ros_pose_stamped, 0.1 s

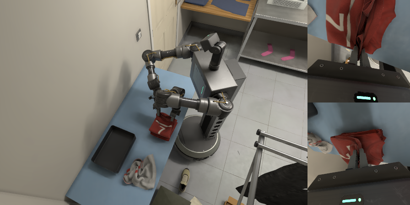R 441 4 125, 9 49 -87, -57 -69 -45, 7. L 341 80 126, 26 23 -94, -54 -77 -34, 8. Base. Camera 551 758 1573, -5 -52 -85, -98 20 -6
right_pose: {position: {x: 0.4409, y: 0.0041, z: 0.1252}, orientation: {x: -0.918, y: 0.300, z: 0.033, w: 0.256}}
right_gripper: {position: 0.0071}
left_pose: {position: {x: 0.3408, y: 0.0798, z: 0.1258}, orientation: {x: -0.936, y: 0.305, z: -0.087, w: 0.152}}
left_gripper: {position: 0.0082}
base: {forward: 0.0000, left: 0.0000, turn_left: 0.000}

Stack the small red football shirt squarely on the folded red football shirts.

right_pose: {position: {x: 0.4384, y: 0.0006, z: 0.1151}, orientation: {x: -0.917, y: 0.300, z: 0.032, w: 0.259}}
right_gripper: {position: 0.0068}
left_pose: {position: {x: 0.3383, y: 0.0763, z: 0.1157}, orientation: {x: -0.936, y: 0.305, z: -0.087, w: 0.152}}
left_gripper: {position: 0.0072}
base: {forward: 0.0001, left: 0.0000, turn_left: 0.000}
